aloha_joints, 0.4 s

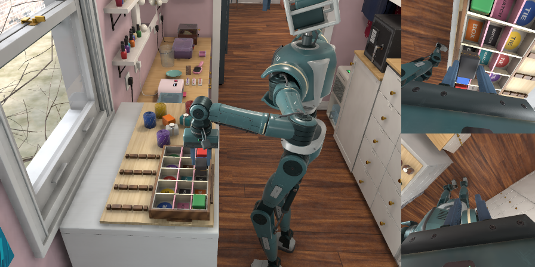R joints 169 46 -121 95 -36 116 -132, 290 -250 426, 1 0 -100, -1 -100 0, 30. L joints 83 120 -76 107 -84 96 -77, 203 587 113, 1 -1 -100, 91 42 0, 39. Torso joints 489. Base. Camera -217 1388 843, 39 -73 -56, -89 -47 0
[1.450, 2.091, -1.329, 1.872, -1.463, 1.679, -1.342, 0.36, 2.951, 0.794, -2.107, 1.665, -0.620, 2.017, -2.297, 0.28, 0.489, 0.000, 0.000, 0.000]

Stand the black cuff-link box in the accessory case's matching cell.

[1.442, 2.092, -1.358, 1.881, -1.479, 1.643, -1.338, 0.32, 2.951, 0.795, -2.107, 1.666, -0.620, 2.016, -2.297, 0.28, 0.489, 0.000, 0.000, 0.000]
